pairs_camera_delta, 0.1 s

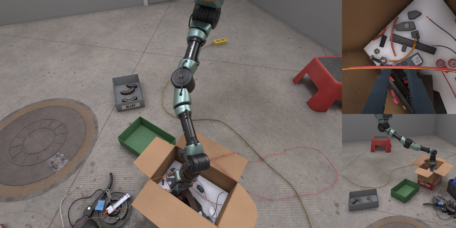R 21 305 795, -28 60 75, 95 3 32, 26. Camera 967, 0 -63 -77

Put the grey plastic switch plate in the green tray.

position x=+11 y=-7 z=+5 rotation rx=-2.0 ry=+11.4 rz=+10.0 grip=+2
